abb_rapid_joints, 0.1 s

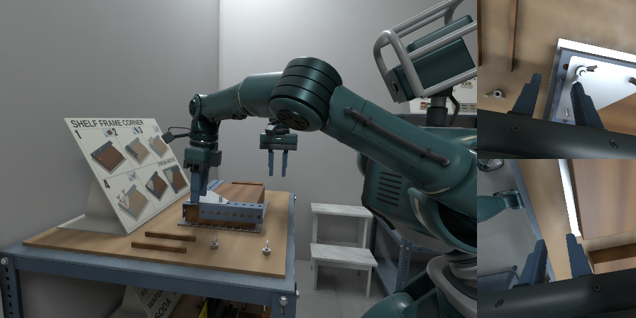R joints 134 43 -113 114 -58 87 -27, 378 -169 968, 0 0 -100, 100 0 0, 27. L joints 119 11 -116 67 -59 80 47, 557 54 945, 9 -3 -100, -2 -100 3, 41. Torso joints 249. Base. Camera 337 689 1133, 19 -97 -15, -98 -19 2
T_ROB_R: MoveAbsJ [134.0,43.2,-113.1,113.8,-58.2,86.6,-26.9], vmax, fine, tool0;
T_ROB_R: g_MoveTo 27.0;
T_ROB_L: MoveAbsJ [119.0,11.2,-115.6,66.8,-58.9,80.2,46.8], vmax, fine, tool0;
T_ROB_L: g_MoveTo 40.6;
Set_torso [249.1];
Set_base [0.0,0.0,0.0];

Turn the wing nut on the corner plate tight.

T_ROB_R: MoveAbsJ [133.9,43.2,-113.2,113.8,-58.3,86.6,-27.0], vmax, fine, tool0;
T_ROB_L: MoveAbsJ [117.5,10.2,-116.2,61.1,-58.7,81.3,47.1], vmax, fine, tool0;
T_ROB_L: g_MoveTo 40.1;
Set_base [0.1,0.1,0.0];
